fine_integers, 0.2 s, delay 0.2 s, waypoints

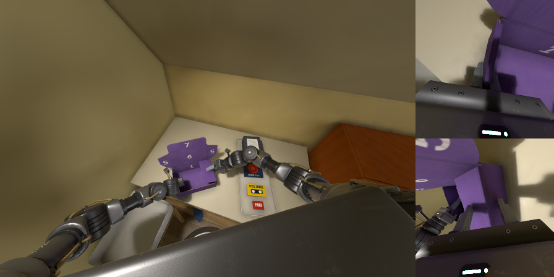R 492 -135 81, 22 64 -74, 3 -76 -65, 56. L 495 102 22, 48 3 -87, 5 -100 0, 9. Base. Camera 121 -18 876, 61 -15 -78, -24 -97 0
49182,-13475,8108,-24160,647,-2768,5555,49532,10163,2164,-30272,-712,-7816,942,0,0,0

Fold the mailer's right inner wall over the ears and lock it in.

49549,-14079,7108,-27843,109,-3309,5521,49694,10087,1656,-30224,-803,-8103,784,0,0,1
